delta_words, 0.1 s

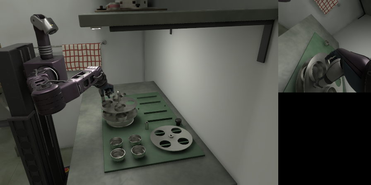R -180 427 910, 14 99 -1, 12 0 99, 49, tips 13 -2 105, 13 81 105, 6 37 55, -9 35 48, -18 34 44. Base. Camera 1424, -1 39 92, 100 3 0

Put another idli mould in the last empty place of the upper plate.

R left 1 up 25 away 39 cw 6 open 3t500498500i500502500m500499506r500499504l500499503 B500500500
